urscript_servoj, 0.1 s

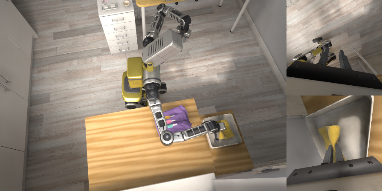R joints 93 79 -90 95 -93 62 -82, 514 -433 79, 52 9 -85, -84 -14 -52, 9. L joints 119 68 -84 124 -60 111 -58, 301 264 202, 0 0 -100, 87 -50 0, 32. Torso joints 231. Base. Camera 20 -754 1459, -3 40 -91, 100 -3 -4
servoj([1.6280, 1.3849, -1.5662, 1.6653, -1.6230, 1.0837, -1.4371]) # right
rq_move(234) # right
servoj([2.0853, 1.1893, -1.4616, 2.1642, -1.0545, 1.9323, -1.0075]) # left
rq_move(181) # left
set_torso([0.231])
set_base([0.000, 0.000, 0.0000])

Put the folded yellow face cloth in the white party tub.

servoj([1.6098, 1.4044, -1.5734, 1.6838, -1.6235, 1.0756, -1.4377]) # right
rq_move(241) # right
